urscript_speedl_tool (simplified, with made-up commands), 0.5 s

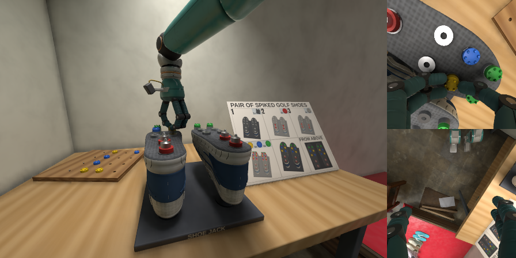R 325 -90 12, 0 100 0, -69 0 72, 126, tips 0 -75 146, 12 74 147, -12 74 147. L -65 78 397, 0 100 0, -70 0 72, 14, tips 0 18 129, 12 -15 131, -12 -13 131. Base. Head 46 11. Camera 257, 0 19 98, 100 0 0

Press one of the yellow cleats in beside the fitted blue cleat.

right: speedl(in_tool([0.000, 0.000, 0.000, 0.00, 0.00, 0.00]), a=5)
right: rq_move(0)
right: set_thumb([0.000, 0.000, 0.000])
right: set_index([0.000, 0.000, 0.000])
right: set_middle([0.000, 0.000, 0.000])
left: speedl(in_tool([0.001, 0.000, 0.022, 0.00, 0.00, 0.00]), a=5)
left: rq_move(255)
left: set_thumb([0.000, -0.028, -0.018])
left: set_index([0.000, 0.024, -0.014])
left: set_middle([0.000, 0.025, -0.016])
set_base([0.000, 0.000, 0.000])
set_head([0.00, 0.00])
